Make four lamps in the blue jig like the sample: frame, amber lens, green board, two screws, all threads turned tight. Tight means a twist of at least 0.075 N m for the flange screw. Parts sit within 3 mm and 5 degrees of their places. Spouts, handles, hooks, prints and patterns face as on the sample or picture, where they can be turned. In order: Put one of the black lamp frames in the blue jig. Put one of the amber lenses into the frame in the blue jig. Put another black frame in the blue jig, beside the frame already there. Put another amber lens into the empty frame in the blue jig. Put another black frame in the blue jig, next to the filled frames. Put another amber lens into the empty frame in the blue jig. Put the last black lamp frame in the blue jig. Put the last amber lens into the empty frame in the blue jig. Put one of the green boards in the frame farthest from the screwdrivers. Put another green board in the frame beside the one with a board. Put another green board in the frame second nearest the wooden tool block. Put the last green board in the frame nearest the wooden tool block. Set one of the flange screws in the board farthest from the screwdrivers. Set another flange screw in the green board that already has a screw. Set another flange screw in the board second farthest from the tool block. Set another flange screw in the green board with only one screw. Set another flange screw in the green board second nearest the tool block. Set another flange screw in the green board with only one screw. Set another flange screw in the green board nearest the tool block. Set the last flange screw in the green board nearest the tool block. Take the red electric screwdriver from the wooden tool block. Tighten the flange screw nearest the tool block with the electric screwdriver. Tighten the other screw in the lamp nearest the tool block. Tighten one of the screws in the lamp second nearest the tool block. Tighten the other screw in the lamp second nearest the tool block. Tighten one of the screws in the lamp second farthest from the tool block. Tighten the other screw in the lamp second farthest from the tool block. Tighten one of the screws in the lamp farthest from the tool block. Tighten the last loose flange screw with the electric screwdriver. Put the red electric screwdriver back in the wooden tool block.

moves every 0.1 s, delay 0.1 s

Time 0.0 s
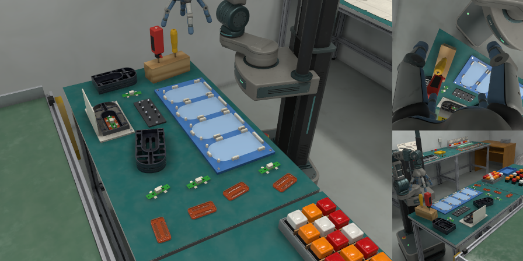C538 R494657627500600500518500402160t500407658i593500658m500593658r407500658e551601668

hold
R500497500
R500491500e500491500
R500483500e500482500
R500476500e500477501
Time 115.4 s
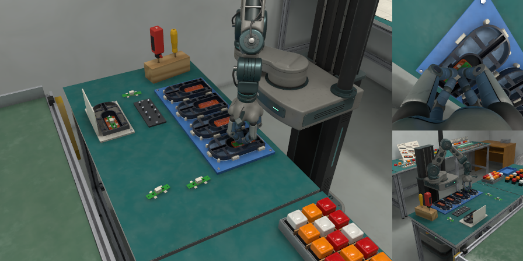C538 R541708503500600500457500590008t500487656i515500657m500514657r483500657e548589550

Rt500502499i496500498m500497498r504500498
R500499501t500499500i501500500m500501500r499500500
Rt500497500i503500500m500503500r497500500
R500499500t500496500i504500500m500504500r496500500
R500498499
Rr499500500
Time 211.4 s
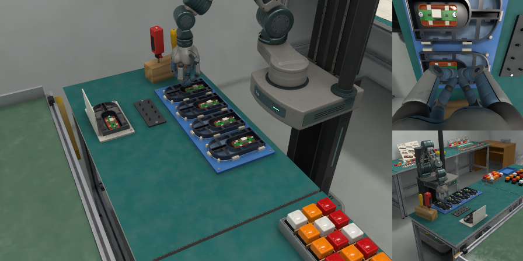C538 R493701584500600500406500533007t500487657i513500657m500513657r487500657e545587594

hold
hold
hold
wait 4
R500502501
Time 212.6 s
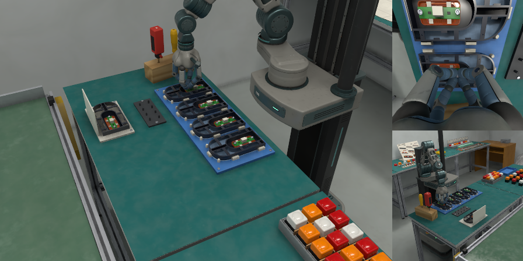C538 R494705584500600501406500534007t500487657i513500657m500513657r487500657e543588594

R500506500
hold
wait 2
Ri499500499r501500499
Rt500499500i501500500m500501500r499500500
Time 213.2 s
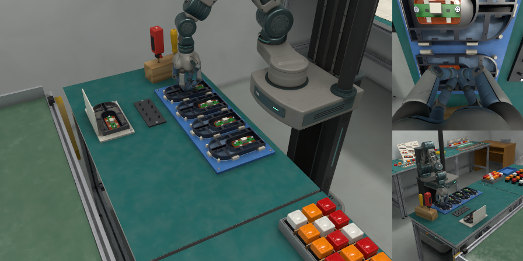C538 R494708584500600501406500534007t500487657i513500657m500513657r487500657e541589594

Rt500498500i502500500m500502500r498500500
Rt500498500m500502500
hold
Rt500499500i501500500r499500500
Ri501500500m500501500
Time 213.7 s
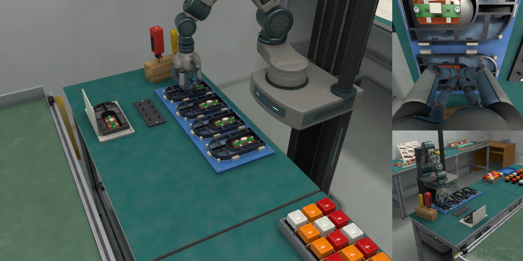C538 R494708584500600501406500534012t500485657i515500657m500516657r485500657e541589594

hold
Ri501500500r499500500
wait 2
R500496500
R500489500t500493500i506500500m500506500r493500500
R500476500t500481500i518500500m500518500r482500500
R499463500t500479500i521500500m500521500r479500500
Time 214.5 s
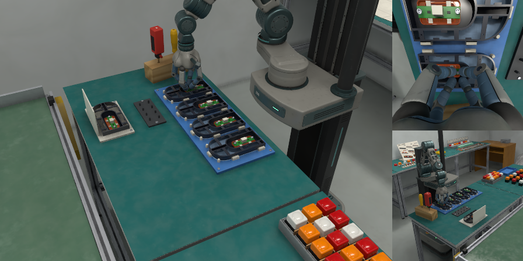C538 R494704584500600501406500534018t500481657i519500657m500518657r481500657e543588594

R497454503500502500500i516500500
R494452507500504500500r492500500
R488453515500507500500
R483455521500511499500
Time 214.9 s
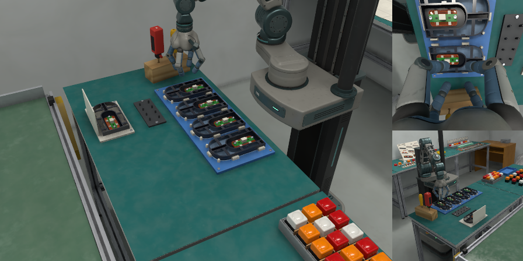C538 R492685586499600500407499537055t500462657i537500658m500537657r463500657e552583596

R479458525500514499500
R476461528500516500500
R475463530500516500500
R474464531500517499500
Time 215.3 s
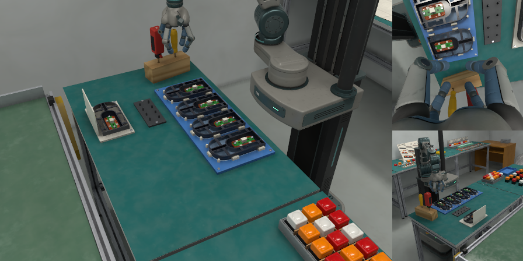C538 R483667597499600500417500556056t500462657i537500658m500538657r463500657e553582599

R472468533501518499500e478509507
R471474535501519500500
R472484535500519500500
R472493532500517500500
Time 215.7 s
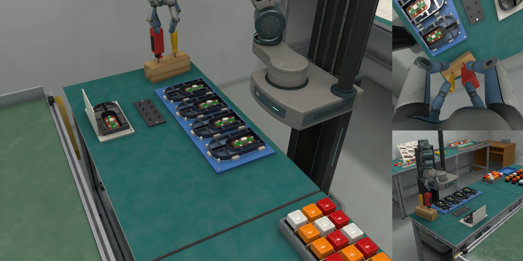C538 R472654612500600500434500576056t500462657i537500658m500538657r463500657e545585602

R478499524501513500500
R486501516501509500500
R494503508501505501500
R498505504
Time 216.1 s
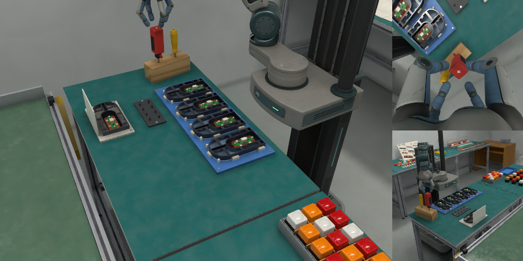C538 R464653621501600500448500586056t500462657i537500658m500538657r463500657e534589605

R500504501
hold
hold
hold
hold
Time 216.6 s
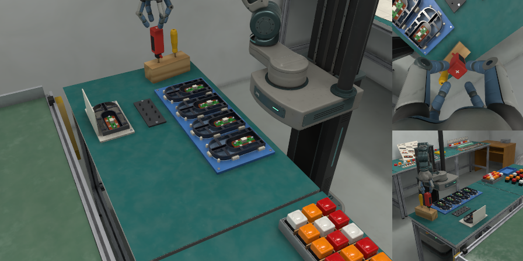C538 R464655621500600500449500586056t500462657i537500658m500538657r463500657e534589605

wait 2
R500502500500497500500
R500504500500494500500
R500510500500495500500
R500517500
